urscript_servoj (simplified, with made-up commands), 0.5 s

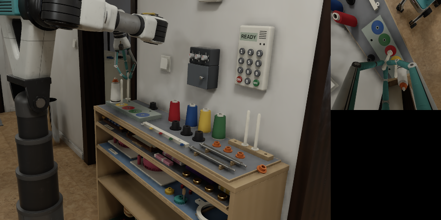R joints 81 3 -85 91 69 -97 -21, 580 147 197, 20 -4 -98, -29 95 -10, 7, tips 0 -11 199, 8 4 198, -9 4 199. Torso joints 437. Base. Camera -458 -1007 477, 73 63 -28, 66 -75 3
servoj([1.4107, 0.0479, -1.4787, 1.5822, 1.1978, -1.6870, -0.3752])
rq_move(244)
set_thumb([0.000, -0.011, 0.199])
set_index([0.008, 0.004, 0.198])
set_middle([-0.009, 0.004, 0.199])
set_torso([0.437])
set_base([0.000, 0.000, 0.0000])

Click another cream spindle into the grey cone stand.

servoj([1.3956, 0.0438, -1.5032, 1.5712, 1.1787, -1.6555, -0.3736])
rq_move(255)
set_thumb([-0.001, -0.001, 0.196])
set_index([-0.002, -0.003, 0.194])
set_middle([0.001, -0.004, 0.194])
set_base([0.000, 0.000, 0.0001])
